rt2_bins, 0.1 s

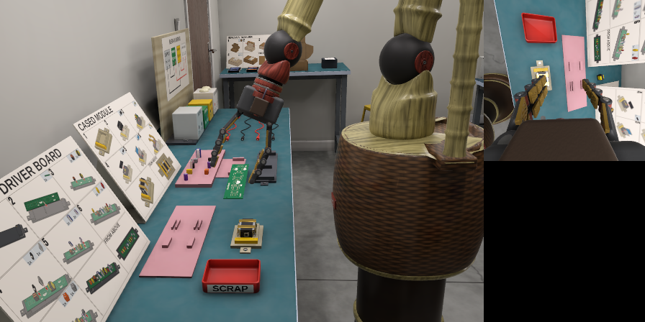R 455 198 996, 41 19 -89, 91 -9 40, 80. Camera 394 1150 1339, 4 -94 -33, -100 -3 -4

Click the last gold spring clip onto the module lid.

0 131 129 128 135 112 128 100
